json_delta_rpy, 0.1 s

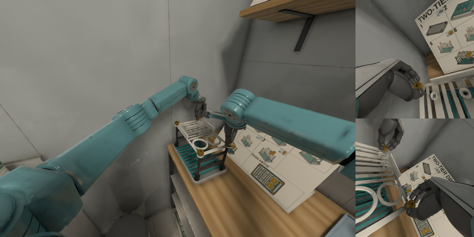R 621 87 189, 0 0 -100, 100 -6 0, 23, tips 14 27 124, 24 65 125, 6 65 125. L 747 278 189, 0 0 -100, -99 12 0, 23, tips 16 -27 125, 24 -64 125, 6 -66 126. Base. Head 34 29. Camera 186 51 508, 73 48 -49, 55 -83 0

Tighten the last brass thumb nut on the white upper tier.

{"right": {"position": {"x": 0.1, "y": 0.1, "z": -0.7}, "rotation": {"roll": 0.0, "pitch": -0.1, "yaw": 8.9}, "grip": 0.34, "thumb": {"thumb_x": 0.0, "thumb_y": 1.5, "thumb_z": -0.3}}, "left": {"position": {"x": 0.4, "y": -0.2, "z": 0.3}, "rotation": {"roll": -0.1, "pitch": 0.0, "yaw": 9.2}, "grip": 0.34, "thumb": {"thumb_x": -1.0, "thumb_y": -0.7, "thumb_z": 0.0}, "index": {"index_x": 0.0, "index_y": -1.1, "index_z": -0.1}, "middle": {"middle_x": 0.0, "middle_y": 0.0, "middle_z": -1.0}}}
